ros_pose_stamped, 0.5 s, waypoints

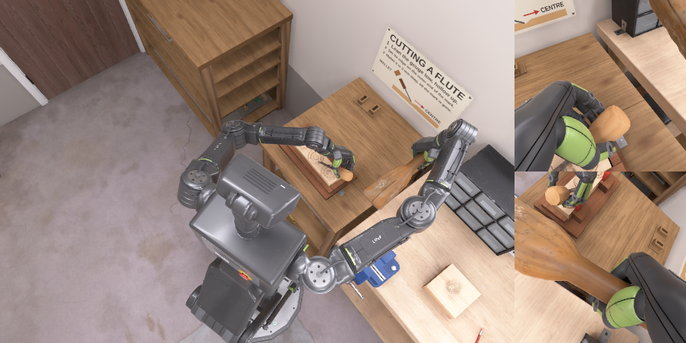R 598 -316 1096, -18 -35 -92, 23 89 -39, 0, tips 15 45 121, 22 49 125, 5 41 121, -12 47 122, -27 47 108. L 477 -100 983, -29 -38 -88, -90 43 11, 32, tips 16 -22 124, 22 -70 126, 4 -68 125, -13 -64 122, -27 -66 109. Base. Camera -173 -203 2278, 33 26 -91, 59 -81 -2
right_pose: {position: {x: 0.5976, y: -0.3158, z: 1.0965}, orientation: {x: -0.130, y: -0.970, z: 0.192, w: 0.067}}
right_gripper: {position: 0.0000}
right_thumb: {thumb_x: 0.0150, thumb_y: 0.0454, thumb_z: 0.1208}
right_index: {index_x: 0.0216, index_y: 0.0485, index_z: 0.1249}
right_middle: {middle_x: 0.0050, middle_y: 0.0414, middle_z: 0.1210}
right_ring: {ring_x: -0.0124, ring_y: 0.0466, ring_z: 0.1218}
right_little: {little_x: -0.0271, little_y: 0.0466, little_z: 0.1083}
left_pose: {position: {x: 0.4769, y: -0.1002, z: 0.9832}, orientation: {x: 0.529, y: -0.812, z: 0.083, w: 0.231}}
left_gripper: {position: 0.0321}
left_thumb: {thumb_x: 0.0160, thumb_y: -0.0221, thumb_z: 0.1243}
left_index: {index_x: 0.0220, index_y: -0.0699, index_z: 0.1258}
left_middle: {middle_x: 0.0037, middle_y: -0.0683, middle_z: 0.1251}
left_ring: {ring_x: -0.0130, ring_y: -0.0638, ring_z: 0.1218}
left_little: {little_x: -0.0271, little_y: -0.0656, little_z: 0.1091}
base: {forward: 0.0000, left: 0.0000, turn_left: 0.000}

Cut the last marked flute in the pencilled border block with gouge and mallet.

right_pose: {position: {x: 0.6475, y: -0.2056, z: 1.0415}, orientation: {x: -0.227, y: -0.962, z: 0.150, w: 0.038}}
right_gripper: {position: 0.0002}
right_thumb: {thumb_x: 0.0219, thumb_y: 0.0805, thumb_z: 0.0997}
right_index: {index_x: 0.0164, index_y: 0.0135, index_z: 0.1002}
right_middle: {middle_x: 0.0052, middle_y: 0.0366, middle_z: 0.1167}
right_ring: {ring_x: -0.0124, ring_y: 0.0468, ring_z: 0.1211}
right_little: {little_x: -0.0263, little_y: 0.0459, little_z: 0.1084}
left_pose: {position: {x: 0.4785, y: -0.0990, z: 0.9832}, orientation: {x: 0.529, y: -0.812, z: 0.085, w: 0.230}}
left_gripper: {position: 0.0174}
left_thumb: {thumb_x: 0.0180, thumb_y: -0.0591, thumb_z: 0.1103}
left_index: {index_x: 0.0206, index_y: -0.0470, index_z: 0.1186}
left_middle: {middle_x: 0.0045, middle_y: -0.0573, middle_z: 0.1212}
left_ring: {ring_x: -0.0126, ring_y: -0.0594, ring_z: 0.1206}
left_little: {little_x: -0.0272, little_y: -0.0659, little_z: 0.1091}
base: {forward: -0.0001, left: 0.0001, turn_left: 0.000}
